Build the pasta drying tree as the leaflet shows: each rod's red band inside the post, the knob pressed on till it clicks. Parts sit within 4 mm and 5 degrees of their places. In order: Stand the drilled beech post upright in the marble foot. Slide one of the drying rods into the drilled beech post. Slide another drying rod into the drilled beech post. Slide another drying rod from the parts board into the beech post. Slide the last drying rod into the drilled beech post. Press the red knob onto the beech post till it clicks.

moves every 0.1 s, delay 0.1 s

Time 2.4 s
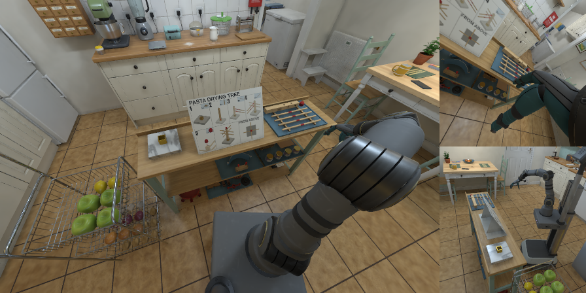C551 R610615345500600500502500600080t513490603i518589604m503590605e550551275

hold
B502498501
B507493505
B515486511
B524478517
B531471522
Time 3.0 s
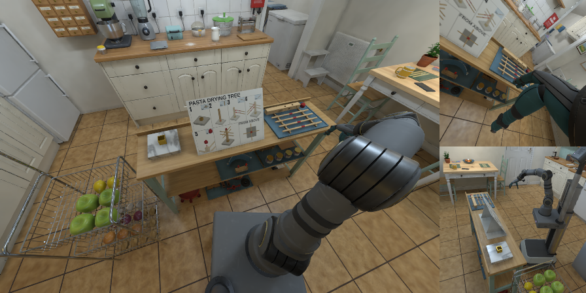C551 R610615345500600500502500600080t513490603i518589604m503590605e549551275

B537465527
B543461531
B548457534
B551454536
B553452537
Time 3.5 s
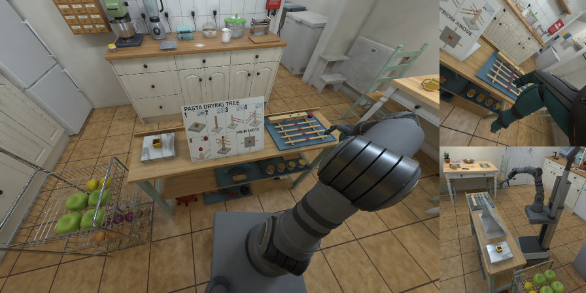C551 R610615345500600500502500600080t513490603i518589604m503590605e548551273

B554452538
R500500501 B553452538
B551454536
B548457534
B543461531
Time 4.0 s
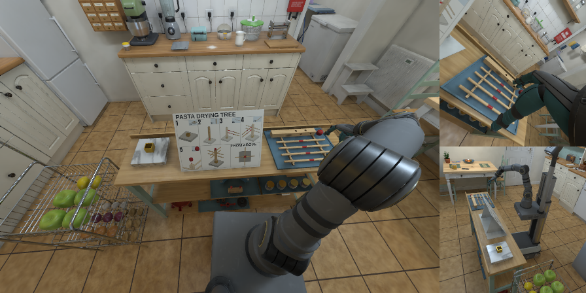C551 R610615345500600500502500600080t513490603i518589604m503590605e547551273

B537466527
B530472522
B523478517
B516485511
hold
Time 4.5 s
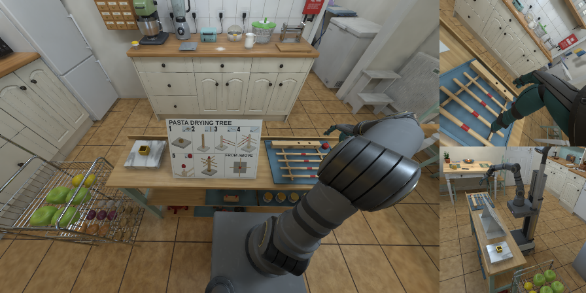C552 R610615344500600500502500600080t513490603i518589604m503590605e549551274

hold
hold
hold
hold
hold
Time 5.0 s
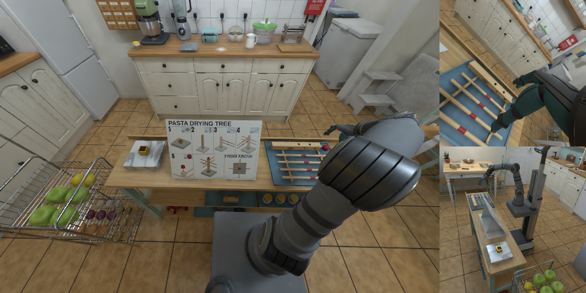C551 R610615345500600500502500600080t513490603i518589604m503590605e550551275

hold
R499508508500500503500t500504501i500496501m500496500
R499517517500500507500t500510501i500490501m500490500
R498529528500500512500t500511501i500487501m500488500
R498537536501500515500t500513500i500488500m500488500
R496543540501500517500t500503500i500501500m500499500
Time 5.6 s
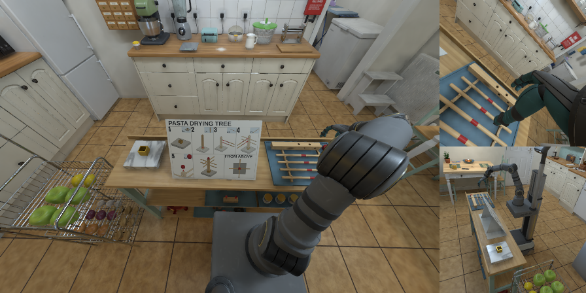C551 R609622352490599500502500600062t513502605i518575606m503577605e554554284

R496545543501500518500t500510500i500495500m500496500
R495546544501500519500t500503500i500499500
R496546544501500519500t500504500m500495500
R495546543501500518500t500501500m500499500
R496544540501501517500t501515498i500491499m500496499
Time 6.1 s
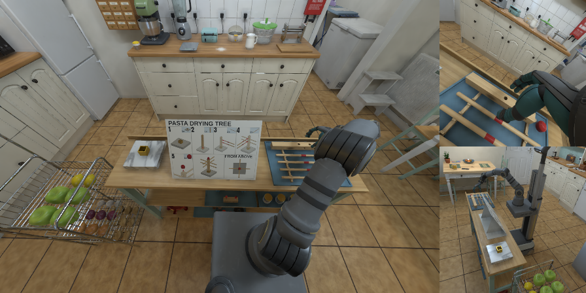C551 R607638367467594500502501600053t513508605i518573606m503573605e564566297

R496538534501501515500t500500499i500499500m500498500
R497530527501501512500t500502500i500498500m500497500
R498518517t499493501i500502500m500500501
R499509509501500504500
hold
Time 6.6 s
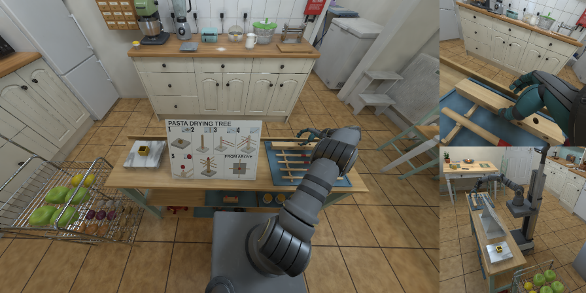C552 R605651379451587500502501600047t513510605i518570605m504571605e573584305

hold
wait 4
R500499501
hold
hold
hold
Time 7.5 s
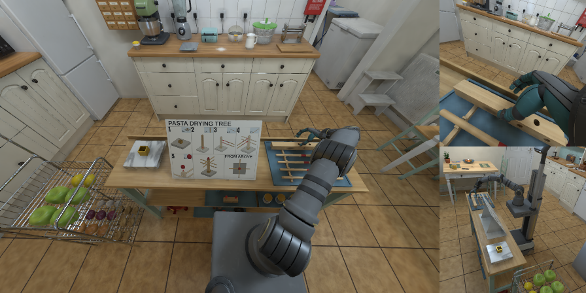C551 R605651379450587501502500600049t512509605i518571605m504571606e574585306

R500512500t500502500i500497500m500497500
R499525499t500504500i500495500m500495500
R499535499
R499535499500501499500i500499500m500499499
R499525499t501507499i500495500m500497499
R499513500t500501500i500498500m500499500
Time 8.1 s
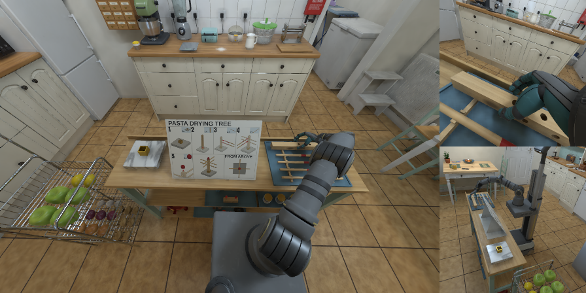C551 R605660379450587501502500600042t512512605i518566605m504567606e575589307

R500505500500500500500i500500499
R500501500t500502500i500497500m500498500
Rt500505500i500495500m500495500
Ri500496501m500495500
Rt500505500i500501500m500495500
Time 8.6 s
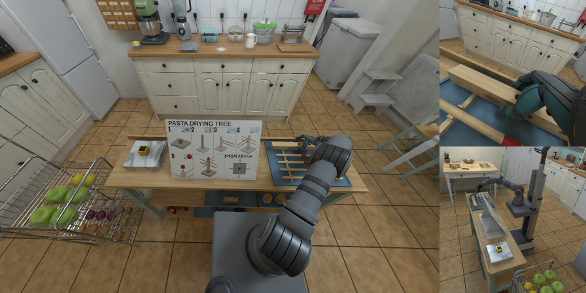C551 R604664379450587501502500600034t513516605i518563605m504563605e576591307

Rt500505500m500495500
Rt500503499i500496499m500499499
Rt500508498i500491499m500497499
Rt501514496i500488498m500495498
R500497500t501515496m500494498
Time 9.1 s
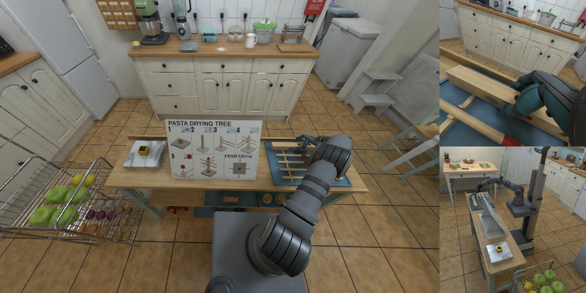C551 R604664379450587501502500600028t513520605i518560605m504561605e576591307

R499485499t501515496m500494498
R498470498500500499500
R492454492497500494500
R486443486493499489500e465450491
R479439479489499484500
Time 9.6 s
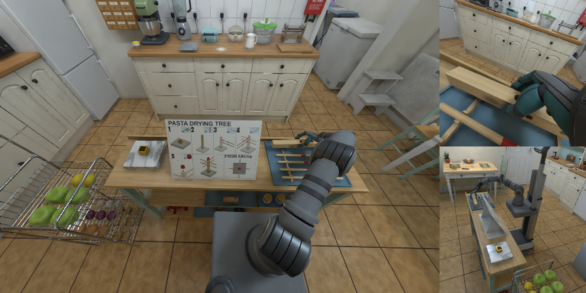C552 R603655378453588500503501600027t512520604i518560605m503560605e574585306

R475438475487498481500
R473439472486498479500
R472439471485498478500
R472440471485499478500
R470442472485499478500
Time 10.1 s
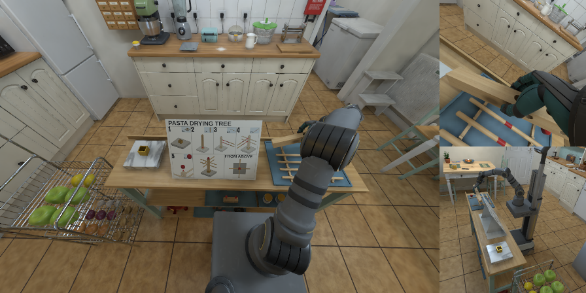C551 R594631367479596483503518598027t513520604i518560605m503560605e554563298

R468444473485499478500
R465447474485498478500
R460451476485498478500
R456455479486498478500
R453459481491498478500
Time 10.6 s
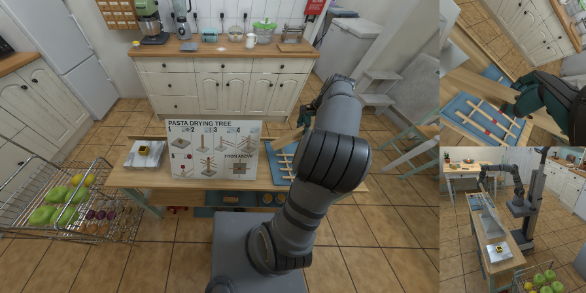C551 R579608355511592462510537593027t513520604i518560605m503560605e539550279

R451463483497497479500
R449468484505495480500
R448472485511493481500
R446475487515491482500t502515496i499489497
R443478489517491483500
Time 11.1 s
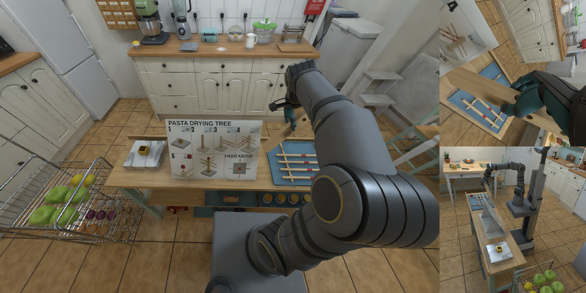C551 R560595348538587470513527595027t513520604i518560605m503560605e542547259

R440481490518491483500
R440484491517491484500
R446487493515492486500
R456491495512494489500
R472495498507496493500
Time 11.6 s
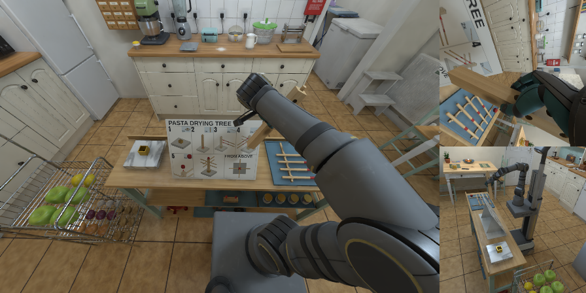C551 R538589346559581495505503600027t514520604i518559605m503560605e545548251

R486497499
hold
hold
R500499501500500501500
hold
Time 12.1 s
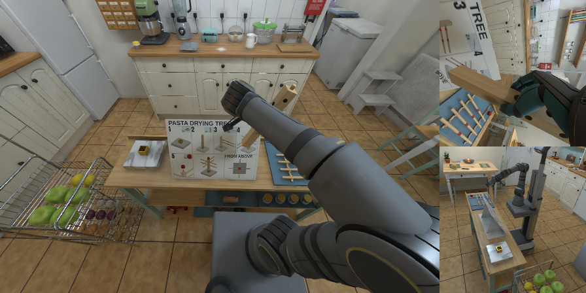C551 R534588345561579498503500600027t514520604i518559605m503560605e544548251

R501500501t500515497 B500502500
B500509500
B500520500
B500532500
B500542500
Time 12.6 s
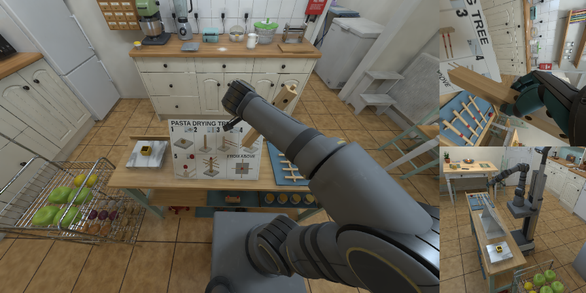C551 R534588345561579498503500600027t513520605i518559605m503560605e544548251

B500550500
B500557500
B500564501
B501568501
B501571500
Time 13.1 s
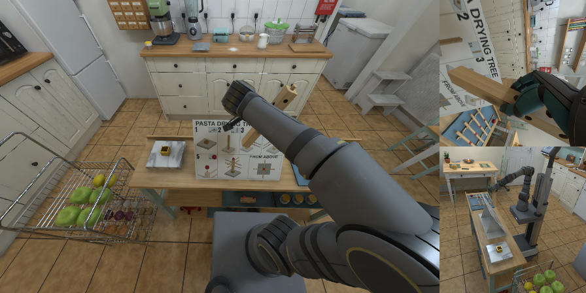C551 R534588345561579498503500600027t513520605i518559605m503560605e548548251

Rt499516496i500490498m500495499 B500572500
R500499500 B500571500
B500568500
B500564500
B500558500
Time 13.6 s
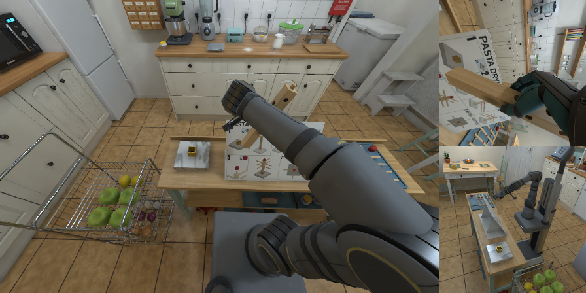C551 R534588345561579498503500600027t512520605i518559605m503560605e548548251

B500550500
B500541500
R503500501500500500500 B500531500
Rt502515496 B500520500
B500509500
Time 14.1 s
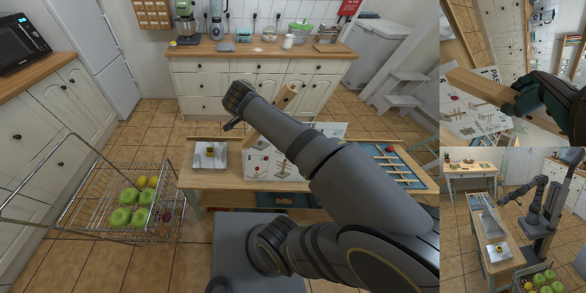C551 R535588345561579498503500600027t512520605i518559605m503560605e545548251

R502499500
hold
hold
hold
hold
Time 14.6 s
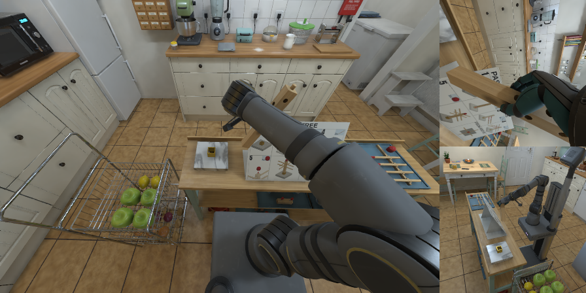C551 R534588345561579498503500600027t513520605i518559605m503560605e544548251

hold
R490503505500500498500
R477507509500500496500
R461512516500500493500
R451516520500500491500
R444520522500499490500
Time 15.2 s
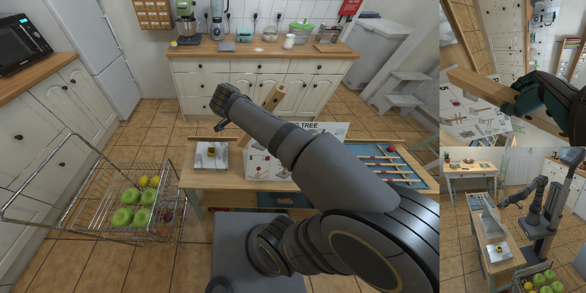C551 R527590348565576498503500600027t513520605i518559605m503560605e541547255

R442523523500499489500
R442526523500499488500
R443529523500499487500
R445533523500499487500
R447536522500499489500
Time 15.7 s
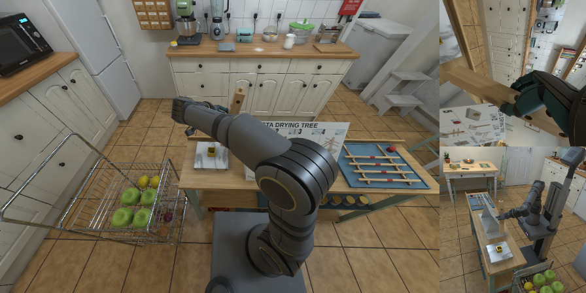C551 R504600357577564498503500600027t513520605i518559605m503560605e524551274

R453540521500499491500
R459543519500499492500
R470541515500499493500
R481535511500499494500
R491523507
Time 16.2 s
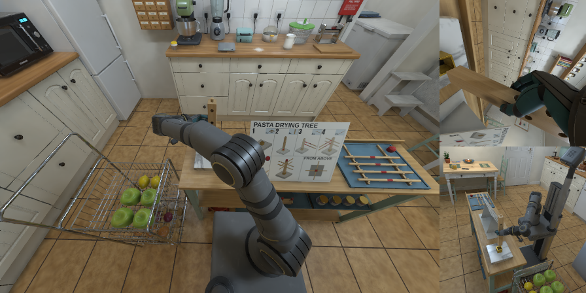C551 R487616365584554498502500600027t513520605i518559605m503560605e506564289

hold
hold
hold
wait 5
R501500499
R501502499
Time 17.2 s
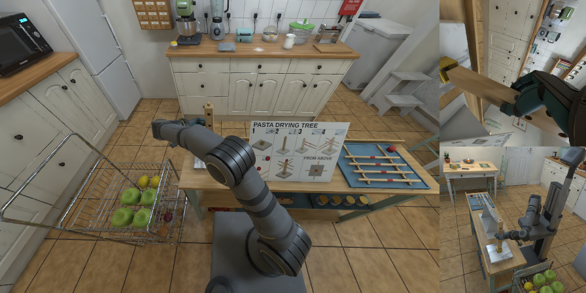C551 R485620366585552499501500600027t513520605i518559605m503560605e503568292

R500504499500500499500
R500506500t499515496i499489497m501495499
R500506500
R501507500
R501506500
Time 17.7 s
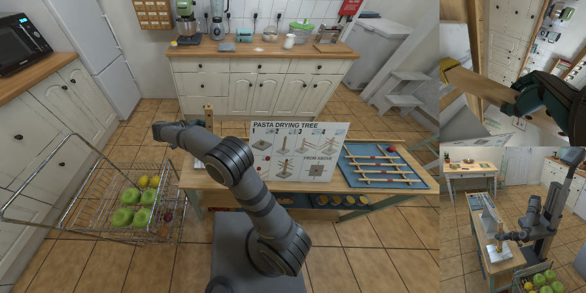C551 R485622366586551499501500600027t512520605i518559605m504560606e502569292

R501507500
R501507500
R501499500t503515496
hold
hold
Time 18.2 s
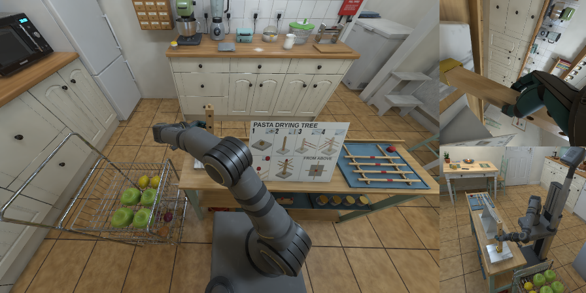C551 R485624366586551499501499600027t510520604i517559605m504560606e502570293

hold
hold
hold
R501495500
R501491500
hold
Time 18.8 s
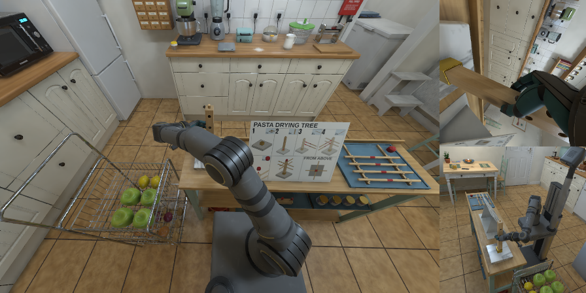C551 R485622366586551499501500600027t513519605i517559605m504560606e502569292

R500494500
hold
hold
R501499500
hold
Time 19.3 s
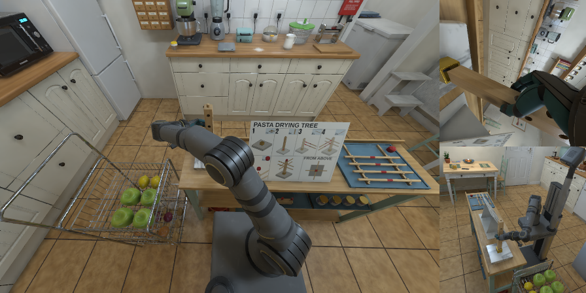C551 R485621366586551499501500600027t513519605i517559605m504560606e502569292

R501500500499501500500
R501503501t503516496i500490498m499495498
R501505501498501500500
R501506501
R501506501
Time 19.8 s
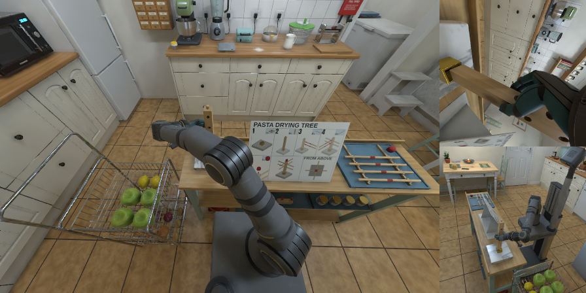C551 R485622366586551498502501600027t515520605i518559605m504559605e502570292

R501506501
R501507500t499516496m500496499
R501499500
hold
hold
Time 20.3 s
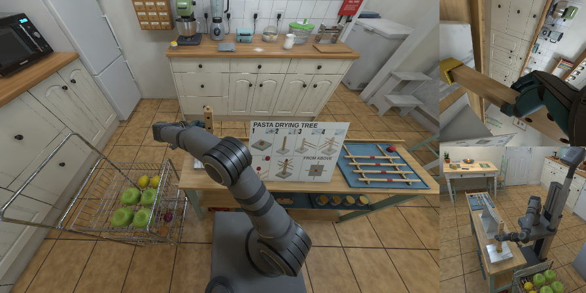C551 R485624366586551497502501600027t513520605i518559606m503559605e501570293

hold
hold
hold
R501495500
R501492500
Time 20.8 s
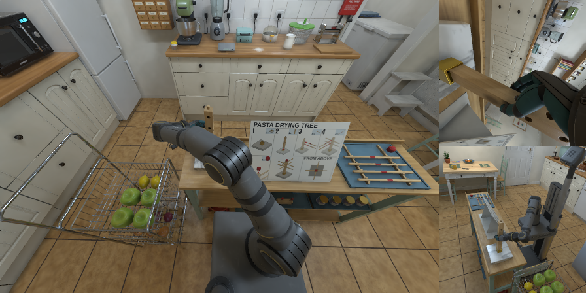C551 R485623366586551497502502600027t513520605i518559606m503559605e502570293

R501492500
hold
hold
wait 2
R501500500499500500500
R501502500498499500500
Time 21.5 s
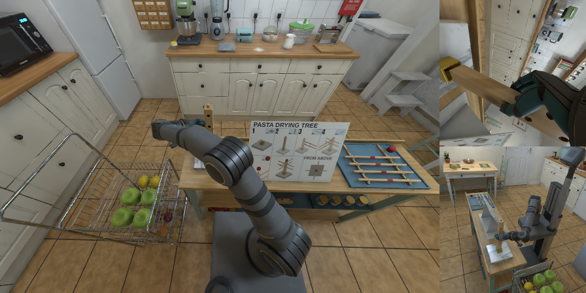C551 R485621366586551497502502600027t513520605i518559606m503559605e502570292

R500504501497499500500
R500505501
R501506500
R501506500
R501507500
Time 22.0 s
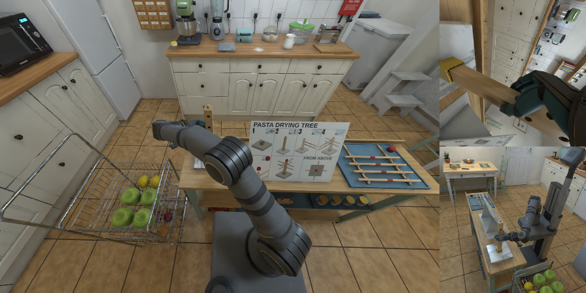C551 R485624366586551497501504600027t513520605i518559606m503559605e502570293

R501507500
R501507500
R501507500
R501507500
R501507500
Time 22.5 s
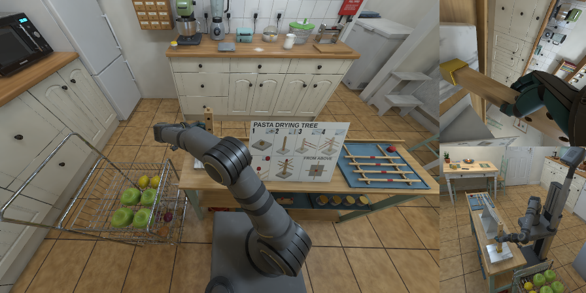C551 R485626366586551497501504600027t513520605i518559606m503559605e501571293

R501506500500499501500
R501506500
R501506500
R501507500500500500500
R500507500
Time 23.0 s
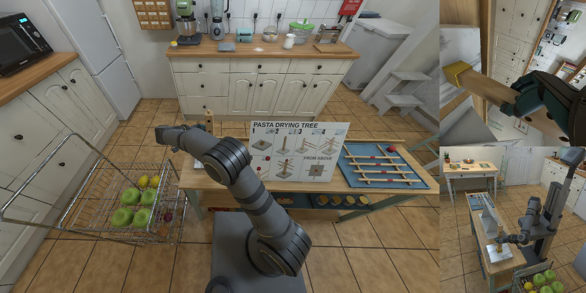C551 R485629366586551497501504600027t513520605i518559606m503559605e501571294

R500507500
R501507500
R501507500
R501505501
hold
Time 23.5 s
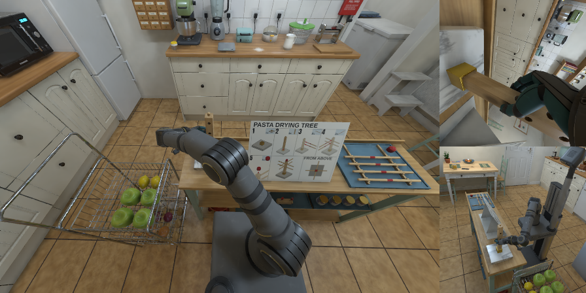C551 R485633366586551497501504600027t512520605i518559606m503559605e500573295

R501499500
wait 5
Rt501511498i499492498m500497499
Rt500503500i500498500m500499500
Rt500499500i500501500m500501500
Rt500499500i500502500m500502500
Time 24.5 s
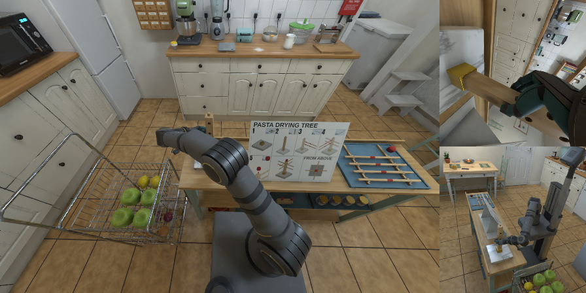C551 R485632366586551497501504600029t512518605i517560606m503560606e500573294

Rt500499500i500502500m500502500
Rt500498500i500502500m500503500
Rt500497500i500503500
Ri500502500
hold
Ri500499500
R498499501500500501500t500498500i500502500m500502500
R486494501500500505500t500495500i500505500m500505500
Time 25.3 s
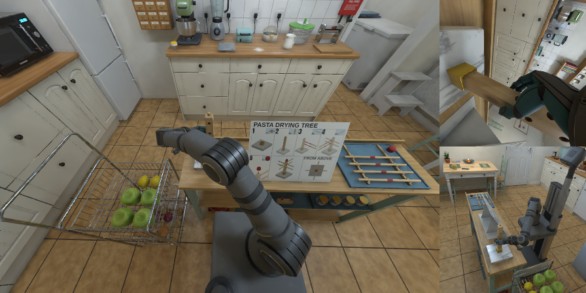C551 R485632366586551497501504600036t512515605i517564606m503564606e500573294

R473488499500500510500
R463483489499502515500
R463482475498503516500
R474486456495505514500
R491491442493507510500
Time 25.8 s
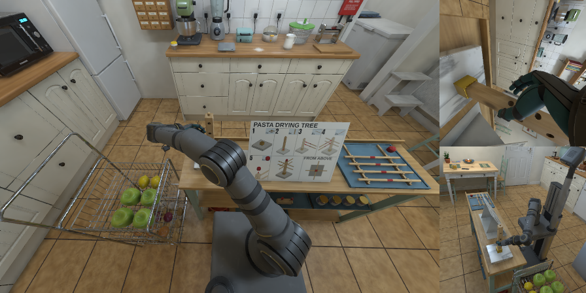C551 R474629363578562495502505600046t512510605i518569606m503569606e499573293

R515496438491509508500
R534499444490510507500
R554500460490510507500
R566500476490510506500t501505500i500497500m500496500
R574495489490509506500t501506500i500495500m500494500
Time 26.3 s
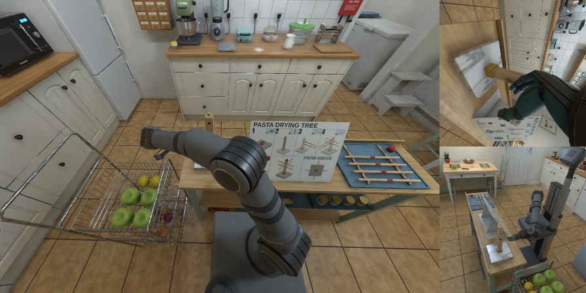C551 R479627341569570481511517598046t512510605i518569606m503569606e508560285

R575487496491509506500t500506500
R573476500491509506500t500505500i500494500m500494500
R571467501491509505500t500503499i500497499m500498499
R568462503491508505500t500508498i500494499m500497499
R567459503491508505500t500502500i500497500
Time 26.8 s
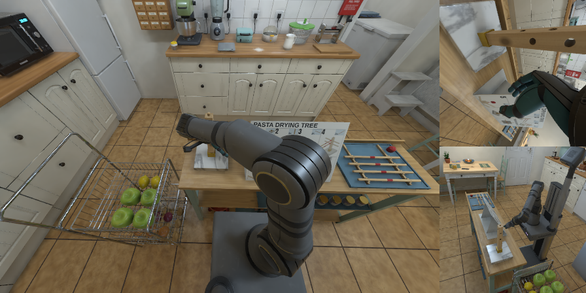C551 R507621338559572464520530593031t513518605i517562606m503561605e525551275

R566459504491508506500t500506499i500495499m500497499
R566459503491508506500t500497500i500501500m500501500
R568462503491508505500t500498500m500500501
R569465501491509505500t500497501m500501501
R571470500491509505500
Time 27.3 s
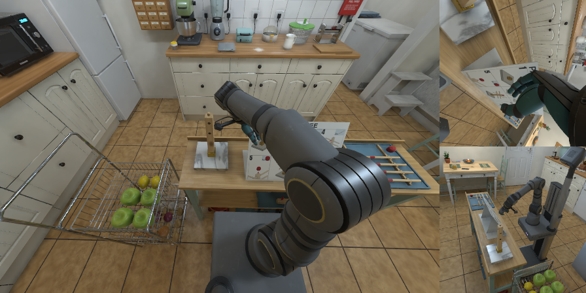C551 R533605339549571449527543586026t513520604i517559605m503560605e534548268

R573475499492508506500
R575481497495506506500
R576487496498504507500
R576492494502501508500
R577497492504499509500
